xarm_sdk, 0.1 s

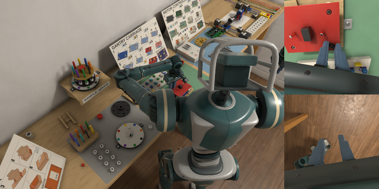R 458 -520 975, 0 1 -100, -30 -95 -1, 30. L 402 112 912, 1 0 -100, -45 89 0, 14. Base. Camera -473 318 1946, 62 -2 -78, -3 -100 0
right.set_servo_cartesian([457.7, -520.5, 974.6, -179.5, 0.1, -17.6])
right.set_gripper_position(235)
left.set_servo_cartesian([401.5, 111.8, 911.7, -179.8, 0.6, -153.0])
left.set_gripper_position(108)
base.move(0.0, 0.0, 0.0)

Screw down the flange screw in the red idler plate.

right.set_servo_cartesian([457.8, -520.6, 974.5, -179.5, 0.1, -17.6])
left.set_servo_cartesian([401.0, 111.5, 911.5, -179.4, 0.5, -124.0])
base.move(-0.1, -0.2, 0.0)
